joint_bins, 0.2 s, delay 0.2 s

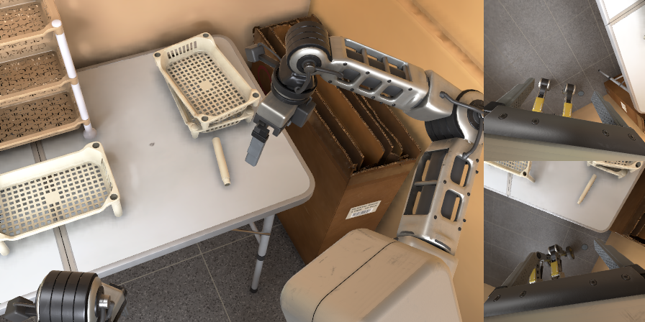R joints 12 108 16 104 -62 103 -148, 332 -414 342, 13 9 -99, -20 -97 -12, 110. L joints 108 11 -85 80 -74 101 -109, 440 0 280, 0 0 -100, 0 -100 0, 110. Torso joints 282. Camera 220 128 1072, 16 -54 -83, -93 -36 6

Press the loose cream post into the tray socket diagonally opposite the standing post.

155 90 110 94 88 138 130 255 128 128 128 128 128 128 128 255 128
